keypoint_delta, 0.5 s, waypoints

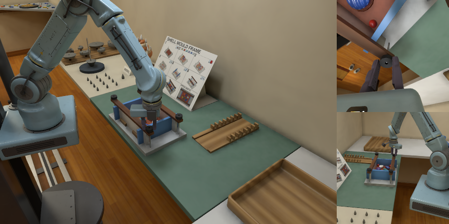R -57 533 720, 0 100 1, 100 0 0, 28. Base. Camera 657, 0 55 84, 100 0 0

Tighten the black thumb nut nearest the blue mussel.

R499502492528500510466501489 B500500500
